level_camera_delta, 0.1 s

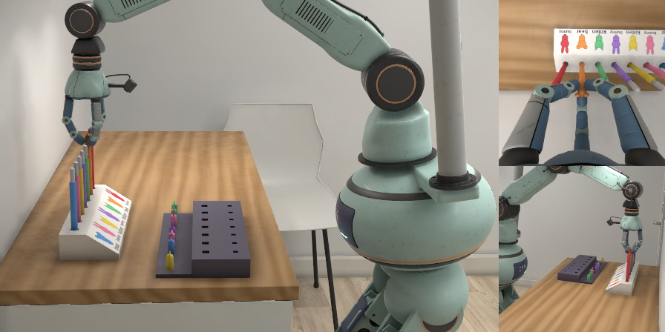R -337 380 1644, -1 100 0, -43 0 -90, 11, tips 0 -12 147, 11 6 147, -13 8 147. Base. Camera 558, 0 26 97, 100 -2 0

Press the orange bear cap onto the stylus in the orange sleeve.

R503468500500500500518t500486499i512507499m489506499 B500500500
